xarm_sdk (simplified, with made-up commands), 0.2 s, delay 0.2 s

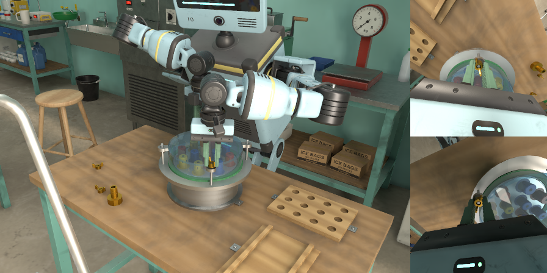R 326 60 1029, 0 0 -100, 9 100 0, 17. L 515 250 1028, -1 -1 -100, 56 -83 0, 17. Base. Camera 1212 763 1522, -71 -55 -43, -62 79 1
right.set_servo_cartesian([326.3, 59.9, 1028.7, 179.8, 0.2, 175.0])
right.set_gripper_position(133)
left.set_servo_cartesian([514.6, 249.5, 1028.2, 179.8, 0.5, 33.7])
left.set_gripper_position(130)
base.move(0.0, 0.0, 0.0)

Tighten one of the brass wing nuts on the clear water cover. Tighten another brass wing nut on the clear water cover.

right.set_servo_cartesian([326.9, 60.5, 1028.6, 179.8, -0.5, 124.0])
right.set_gripper_position(60)
left.set_servo_cartesian([517.0, 249.5, 1028.3, 179.5, -0.4, -8.8])
left.set_gripper_position(61)
base.move(0.0, 0.1, 0.0)
